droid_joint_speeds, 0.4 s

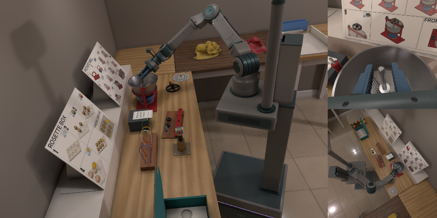R joints 47 56 56 103 44 12 71, 695 64 199, 56 63 -53, 75 -67 0, 32. Torso joints 595. Base. Camera -164 1330 995, 41 -71 -58, -90 -42 -13

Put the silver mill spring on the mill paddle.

[0.07, -0.05, 0.02, 0.05, 0.00, 0.03, 0.00, 0.71, 0.000, 0.000, 0.000, 0.000]
